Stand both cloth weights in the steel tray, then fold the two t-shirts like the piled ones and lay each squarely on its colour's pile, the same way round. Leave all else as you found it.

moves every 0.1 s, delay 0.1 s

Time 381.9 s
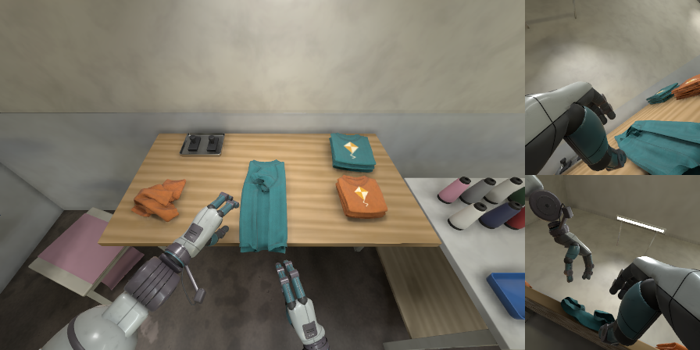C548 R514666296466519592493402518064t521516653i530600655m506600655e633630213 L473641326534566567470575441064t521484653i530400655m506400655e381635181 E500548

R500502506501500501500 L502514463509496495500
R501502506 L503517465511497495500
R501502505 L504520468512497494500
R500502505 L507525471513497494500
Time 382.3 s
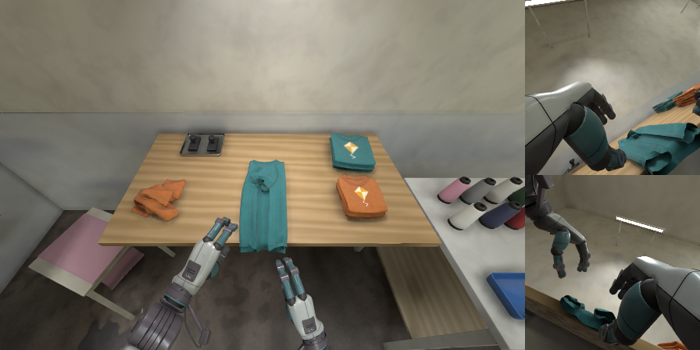C548 R514667298466518592494402517064t521516653i530600655m506600655e632631214 L474646313535554577477584452064t521484653i530400655m506400655e399635158 E500548

R499502506 L510528474513497494500
R499503506 L512531479513498494500
R499503506 L513534484513498494500
R499503507 L512533494512497495500e536513508
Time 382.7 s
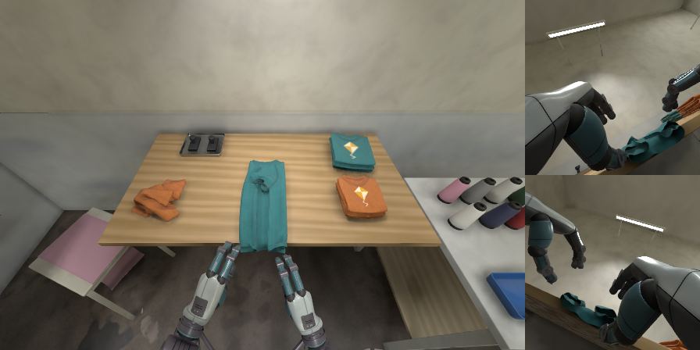C548 R514668301466518592494402517064t521516653i530600655m506600655e631632216 L479659301536531588488595471064t521484653i530400655m506400655e430635142 E500548

R499503508 L510528502511497496500e521516518
R499503507 L508522507508498497500e505515521
R499502505 L505516508505499498500e496512518
R500501502 L503509505e495506511
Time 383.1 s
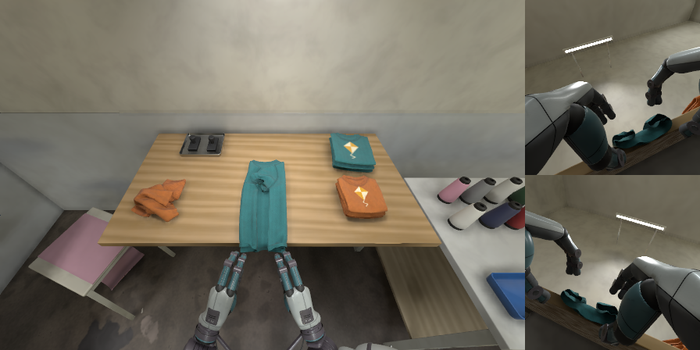C548 R514669303466518592494402517064t521516653i530600655m506600655e630632217 L482668303534518592494598483064t521484653i530400655m506400655e436640148 E500548

Le497502503
hold
R500501500
hold
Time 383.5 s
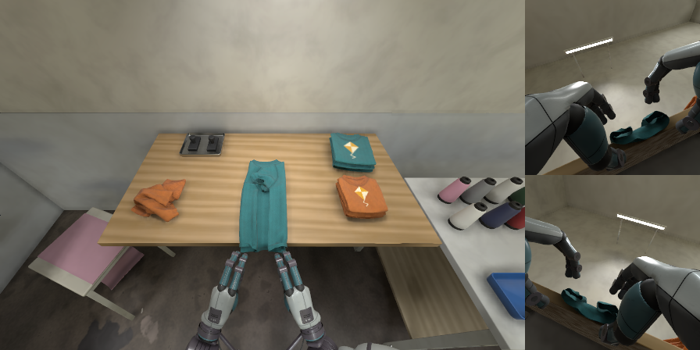C548 R514669303466518592494402517064t521516653i530600655m506600655e630632217 L482669303534517593494598484064t521484653i530400655m506400655e435641151 E500548

hold
R498500503 L501500503e497501503
R497500506 L503500506e494503507
R496500510 L504501510e493505510
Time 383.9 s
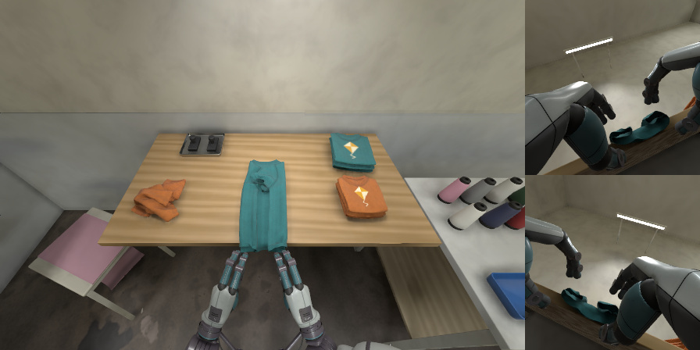C548 R513669305466518592494402517064t521516653i530600655m506600655e629633218 L483669305534517593494598484064t521484653i530400655m506400655e433642152 E500548

R495501512 L505501512e494506512
R495501513 L505500513e494507513
R495500513 L505500513e494507513
R497500513 L504501513e494506513
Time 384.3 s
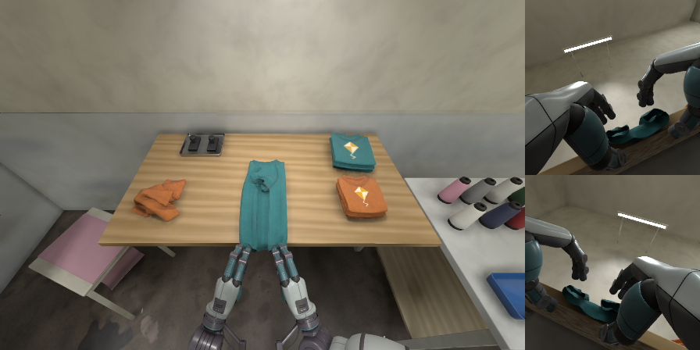C548 R511669309466518592494402517064t521516653i530600655m506600655e628634219 L485669309534517593494598484064t521484653i530400655m506400655e432644156 E500548

R498500514 L503499514e494506514
R498500512 L503500512e493505513
R498500510 L502500511e493505512
R499500508 L501500508e493503510
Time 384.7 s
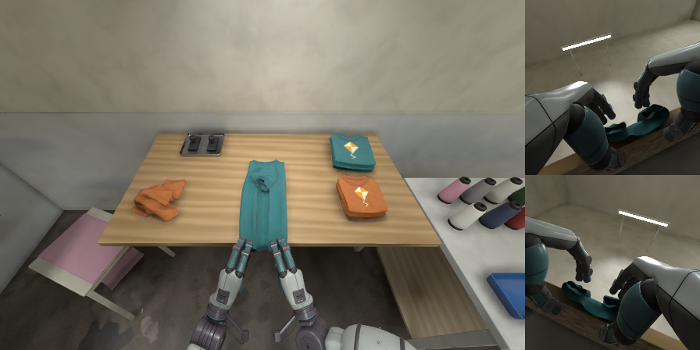C548 R510669316466518592494402517064t521516653i530600655m506600655e626636223 L486669316534517593494598484064t521484653i530400655m506400655e428648163 E500548

R500500506 L501500505e493502508
L501500503e495501505
Le498501502
L500500500
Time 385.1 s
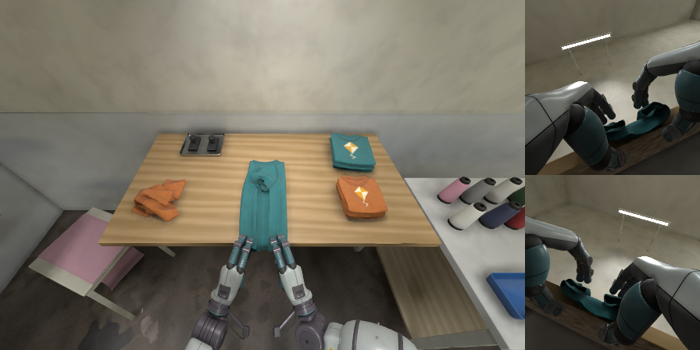C548 R510670317466518592494402517064t521516653i530600655m506600655e625636224 L487670317534518593494598484064t521484653i530400655m506400655e426648165 E500548

R500500500
Rt500503500i500498500m500498500 Lt500498500i500502500m500502500
Rt500506500i500495500m500495500 Lt500495500i500505500m500505500
Ri500495500m500495500 L500500499t500495500m500505500
Rt500504500i500495500m500495500 Lt500495500i500505500m500505500
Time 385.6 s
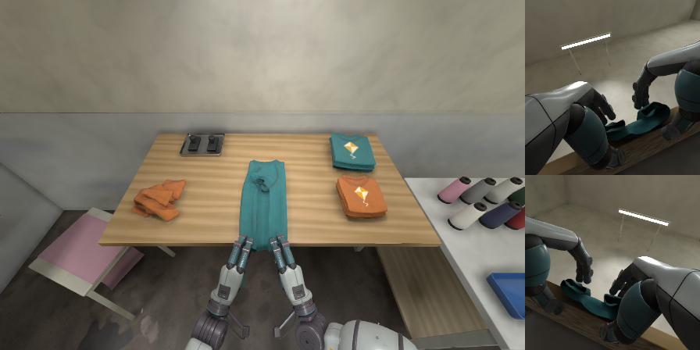C548 R510669317466518592494402517057t521519653i530597655m506597655e626636224 L487669317534518593494598484058t521481653i530403655m506403655e426648165 E500548

Rt500504500i500495500m500495500 Lt500496500i500505500m500505500
Ri500495500m500495500 Lt500496500i500505500m500505500
Rt500504500i500494500m500495500 Lt500496500i500506500m500505500
Rt500504500i500494500m500495500 Lt500496500i500506500m500505500
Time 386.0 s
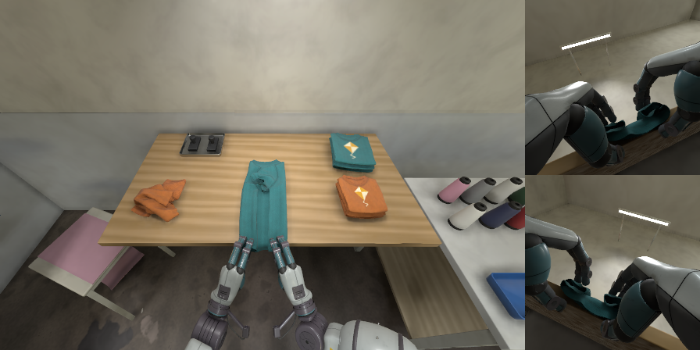C548 R510669317466518592494402517047t521524653i530591655m506591655e625636224 L487669317534518593494598484047t522476653i530409655m506409655e426648165 E500548

Rt500504500i500494500m500495500 Lt500496500i500506500m500505500
Rt500504500i500494500m500495500 Lt500496500i500506500m500505500
Rt500504500i500494500m500495500 Lt500496500i500506500m500505500
Rt500505500i500494500m500495500 Lt500496500i500506500m500505500
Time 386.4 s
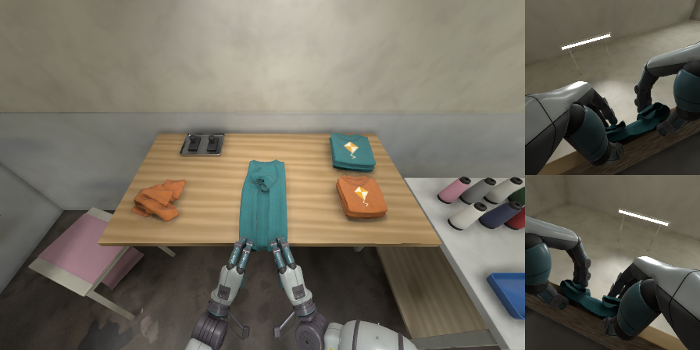C548 R510669317466518592494402517035t522528653i530583655m506585655e625636224 L487669317534518593494598484035t522472653i530417655m506415655e426648165 E500548

Rt500505500i500494500m500495500 Lt500496500i500506500m500505500
Rt500505500i500494500m500495500 Lt500495500i500506500m500505500
Rt500505500i500494500m500495500 Lt499495500i500506500m500506500
Rt500505500i500494500m500495500 Lt499495500i500506500m500506500
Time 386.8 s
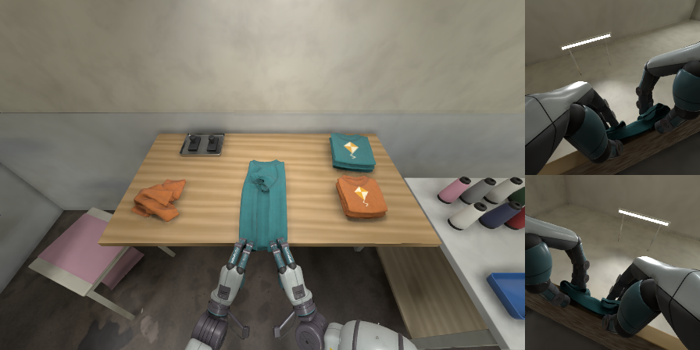C548 R510669317466518592494402517023t522534653i530576655m506579655e625636224 L487669317534518593494598484024t522467653i530424655m506422655e426648165 E500548

Rt500505500i500494500m500495500 Lt500495500i500506500m500506500
Rt499505500i500493500m500494500 Lt500495500i500507500m500506500
R500500500t499506499i500492499m500494499 L500500500t500495500i500507499m500507499
Rt500506500i500491499m500493499 Lt500495500i500508499m500507499
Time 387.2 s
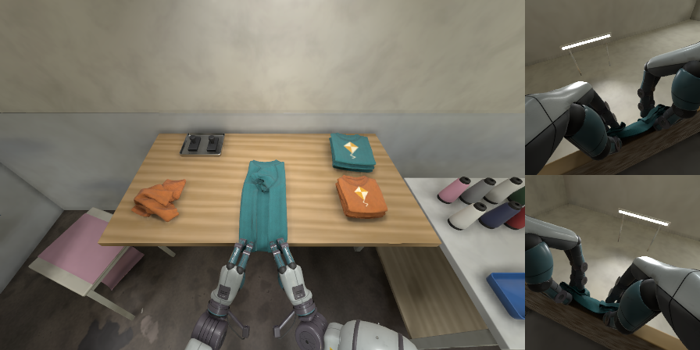C548 R510669317466518592494402517012t522540654i530570656m506574656e625636224 L487669317534517593494598484012t521461653i530430656m506427656e426648165 E500548

Rt500505500i500491499m500493499 Lt500494500i500507499m500502499
Rt500505500i500496499m500498499 Lt500494500i500506499
Rt500506499 Lt500493500
Rt500507499 Lt500492499i499503499
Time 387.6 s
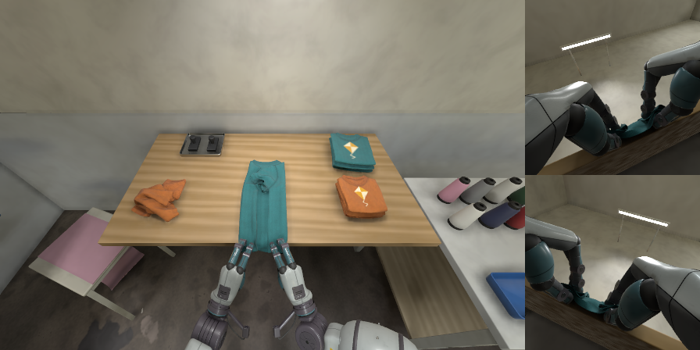C548 R510669317466517592494402516005t521544654i530566656m505573656e626636224 L487669317534517593494598484005t522457654i530435656m506427656e426648165 E500548

Rt500507498i500492497m501495498 Lt500495499i499504499m500503499
Rt501517495i499485495m501491497 Lt501485495i499511496m500507497
Rt503527489i498479491m501488495 Lt502475491i499519493m501511496
Rt504531487i498478490m501488494 Lt503468487i499523490m501513495
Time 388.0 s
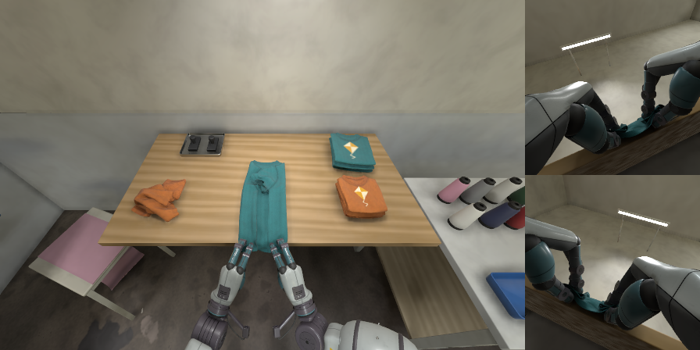C548 R510669317466517592494401516001t521545654i533563655m506571655e626636224 L487669317534517593494599484002t521454654i530435656m506429655e426648166 E500548

hold
R500502501i493481492m500488495 Li499523490
Rt505528489i496479491 L499502501
Ri498478490
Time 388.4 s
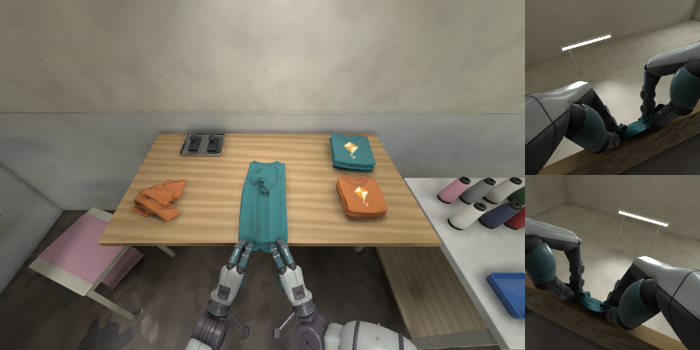C548 R510669317466517592494402516000t519547653i531563655m505571655e626636224 L487669317534517593494599484001t520454654i528435656m506431655e426648166 E500548

R501501502 L500502501
L500501500
R501501501500500500500
hold
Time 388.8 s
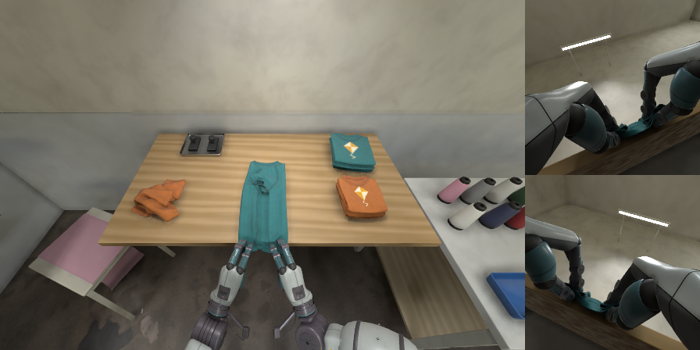C548 R510668317466517592494401516000t519547653i530564655m505570655e626636224 L487668317534517593494599484001t520454654i528435656m506431655e426648165 E500548

R500501501 L500501500
R500500501
L499500500
R501500500
hold
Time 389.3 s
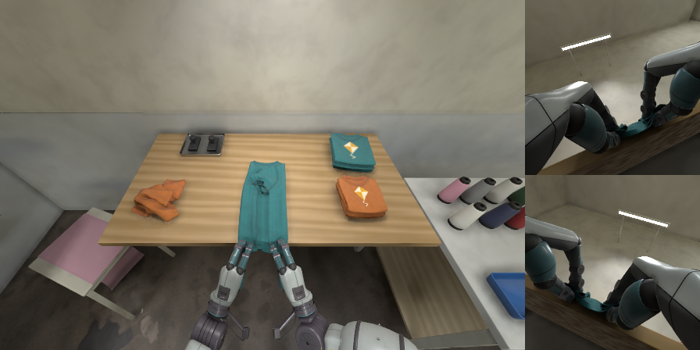C548 R510668316466517592494401516000t519547653i530564655m505570655e626636224 L487668316534517593494598484000t520454654i528435656m506432655e426648165 E500548

R500500500 L500500500
hold
R500500501 L500500501
R500499501
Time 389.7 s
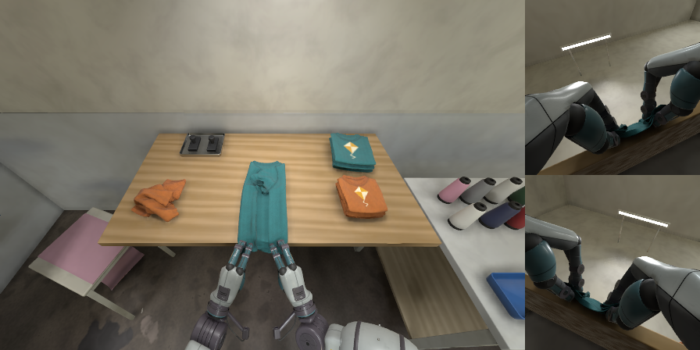C548 R510668316466517592494401516000t519547653i530564655m505569655e626636223 L487668316534517593494598484000t520454654i528435656m506433654e426647164 E500548

hold
L499500501
R500500500 L499499500
hold
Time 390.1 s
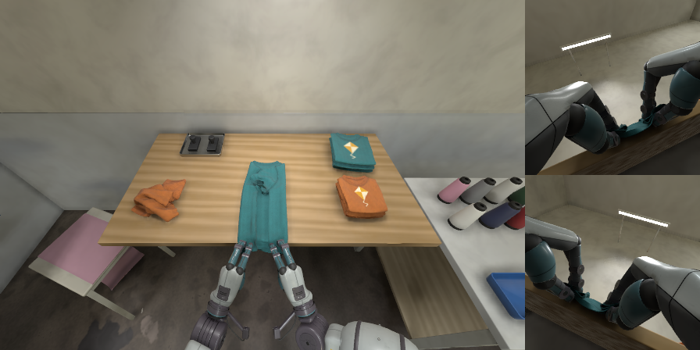C548 R510668316466517592494402516000t519547653i530564655m505569654e626635223 L487668316534517593494598484000t520454654i528435656m506434654e426647164 E500548

L500500501
R501499500 L500500501
hold
Lt504469487
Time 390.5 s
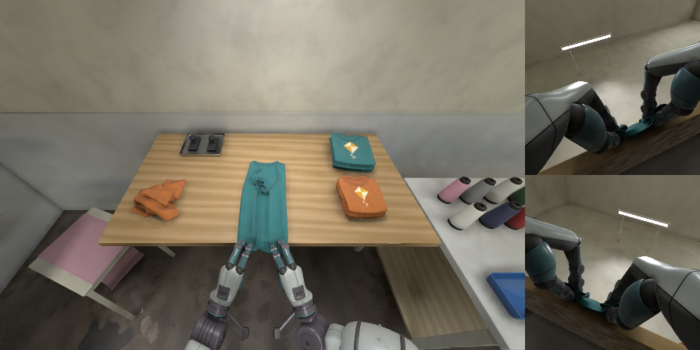C548 R510667316466517592494402516000t519547653i530564655m505569654e626635223 L487667316534518593494598484000t520454654i528435656m506434654e426647164 E500548

hold
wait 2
R500492501497500500500 L500492501497499500500
R500483503494500500500 L501482503494499500500
R500474506490500500500 L502473506490500500500
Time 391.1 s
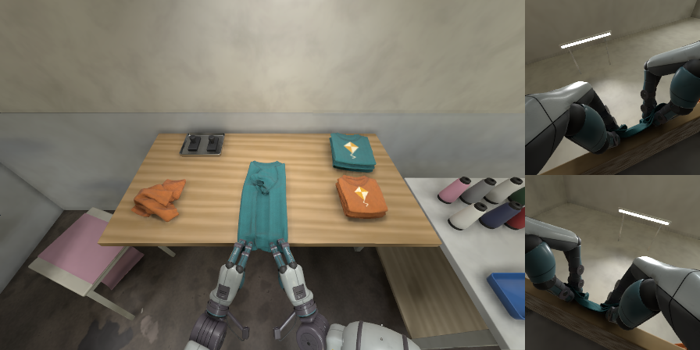C548 R510664317466521591494402521000t519547653i530564655m505569654e628634223 L487664317533522592494598479000t520454654i528435656m506434654e426647162 E500548

R500468509487500500500 L501469509488500500500
R500466513486500500500 L501466513487500499500
R501468517486500500500 L501467517486500499500
R502471521486500500500 L501470521485500500500
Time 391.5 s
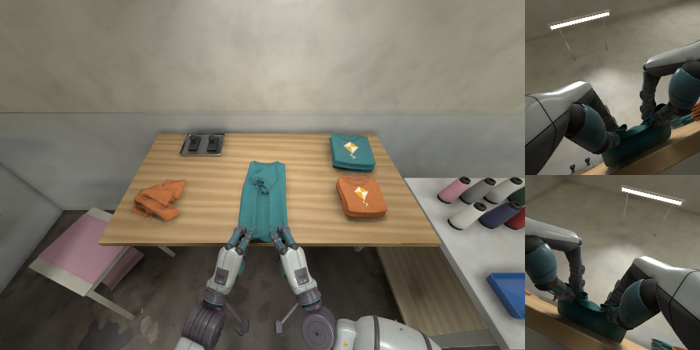C548 R510651322466540585494409540000t519547653i530563655m505568654e634629222 L488651322534539586495592461000t520454654i528435656m506435654e427646161 E500548

R502472524487500500500e508492514 L501472523486500500500
R501473525487500500500e506492520 L501473525487500500500
R501473525486500500500e505491524 L501473525487500500500
R502472525486500500500e505489529 L501472525486500500500
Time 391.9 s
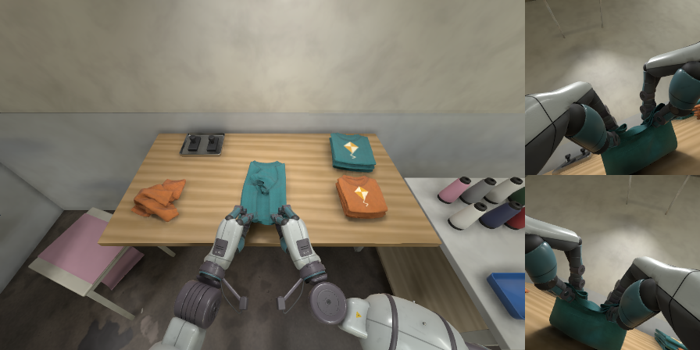C548 R511640332466556575494419558000t519547653i530563655m505568654e637625230 L488640332534556576494582443000t520454654i528435656m506435654e432651170 E500548

R502474525486500500500e505488534 L501473525486500500500
R501475526486500500500e503486538 L501474526486500500500e510516550
R501476527486500500500e502483541 L501476527486500500500e493514560
R501478529487500500500e501482542 L501478529487500500500e480510569
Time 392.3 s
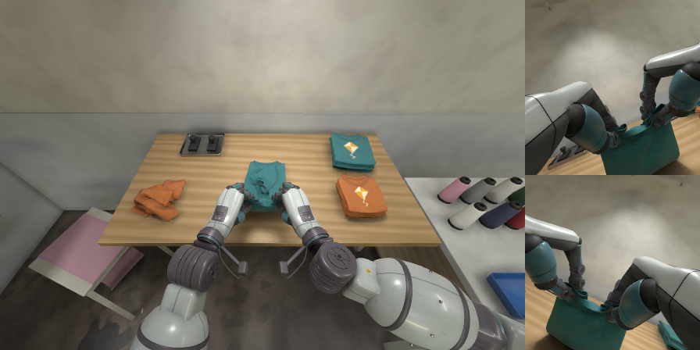C548 R511630342466569564494430571000t518547653i530563655m505568654e638621241 L488630342534569564494570429000t520454654i528435656m506435654e437657185 E500548

R501480530487500500500e500481542 L500480530487500500500e473505575
R501481531487500500500e498481541 L501480530487500500500e468499579
R501482531487500500500e496480539 L501482531487500500500e477494576
R501486532487500500500e495480537 L501486533487500500500e494492570
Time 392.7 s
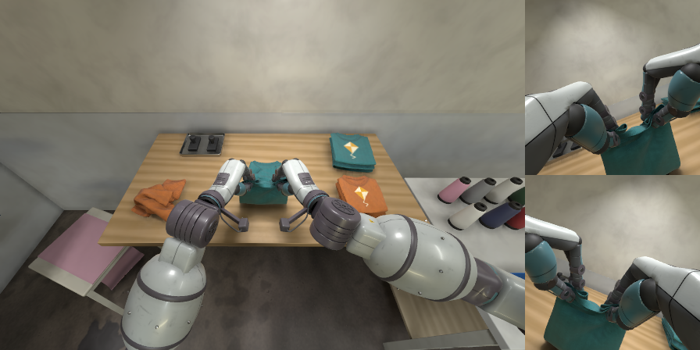C548 R511622354466580550494445583000t518547653i530563655m505568654e638613259 L489622354534580550495555416000t520454654i528435655m506435653e427659216 E500548

R502489534487500500500e494480536 L501489534487501500500e492488568
R502495535487500500500e492483533 L502495535487501500500e485483565
R501500535486500500500e490485530 L501500536487500501500e492482557
R501506535487500500500e489487527 L500506535487500500500
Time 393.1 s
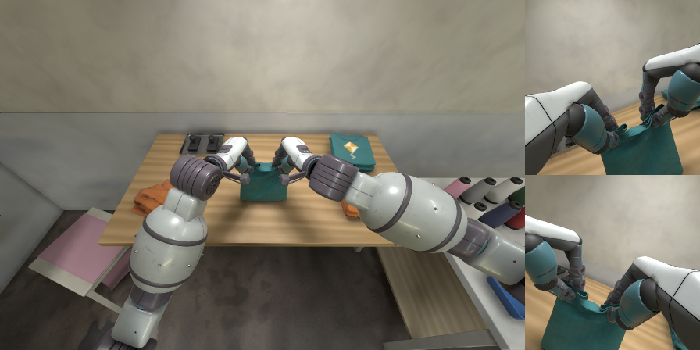C548 R512620370466589531493465594000t518547653i530563655m505568654e634604277 L489620370533589531495535406000t520454654i528435655m506435653e421652252 E500548

R502509534487500500500 L501510533487500500500
R503512533487501500500 L502513533487500500500
R502513532487501500500 L503513533487501500500e499481539
R501517531486500500500 L502516531487501500500e489477539
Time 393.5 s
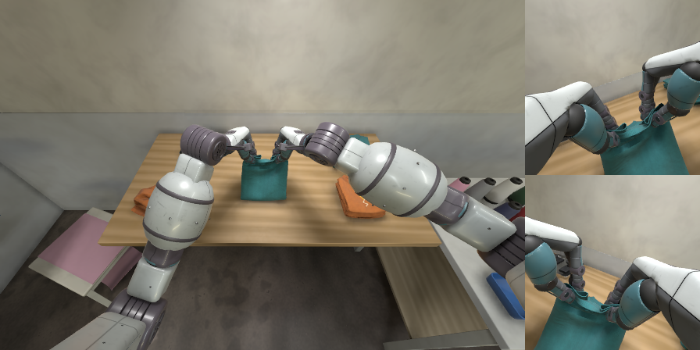C548 R512624383466593515494482598000t518547653i530563655m505568654e630600286 L490624382534593515494518402000t520454654i528435655m506435653e424647265 E500548

R500518531486500500500 L500518531486500500500e496479535
R501521529486500500500 L500521529486499500500
R503522528486500500500 L502522528486500500500
R503522528486500500500 L503523527486500500500e500477532
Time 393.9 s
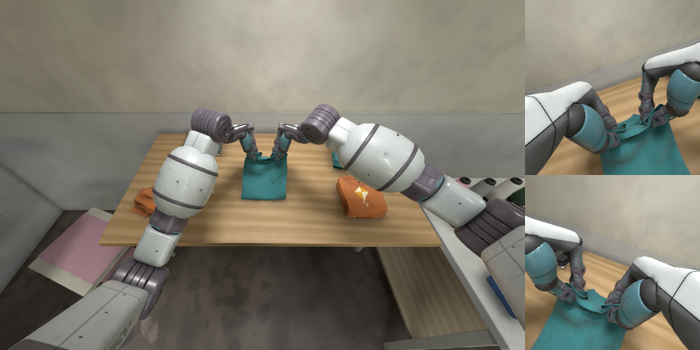C548 R512634396466594491493507600000t519547653i530563655m505568654e619598298 L490634396534594492494493400000t520454654i528435655m506435653e425637283 E500548

R502521528486501500500 L502522528486500500500e496473533
R501522528486501500500 L499523528486500500500e501472532
R500524527486500500500 L501524527486500500500e503470532
R502527524486500499500 L501526524486500501500e508472530
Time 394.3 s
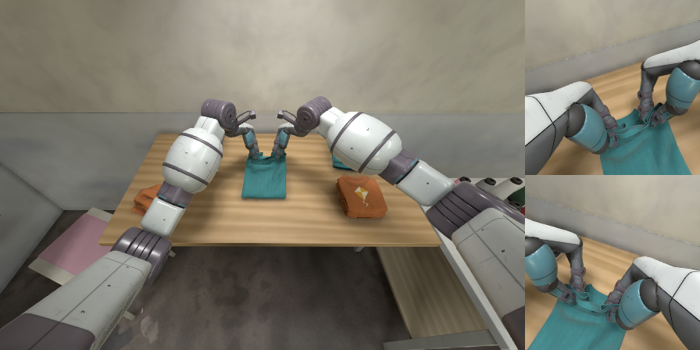C548 R513644407466589471493529596000t519547653i530563655m505567654e606596308 L491644407534589471494471404000t520454654i528436655m506435653e425624298 E500548

R502529520486500499500 L501529520486499501500e516476526
R502528515487501500500 L502529514487499500500
R501525510489501500500 L501525510489500500500
R501520506492500499500 L501520506492500500500
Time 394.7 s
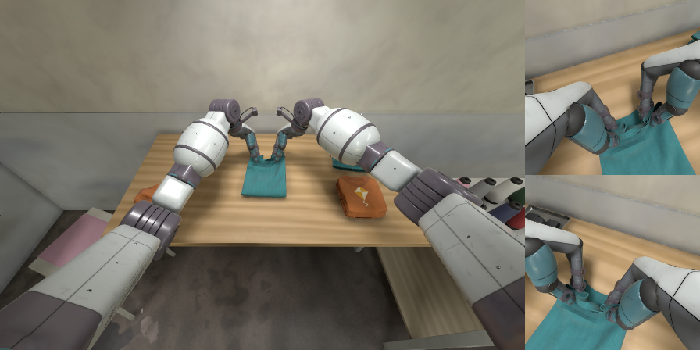C548 R513655413466582455493546589000t519547653i530563655m505567654e594595314 L491654413534582455494454411000t519454654i528436655m506435653e431616306 E500548

R500514503495500499500 L501514504495500501500
R500507501498500499500 L500507501
R501503500 L500502500
hold
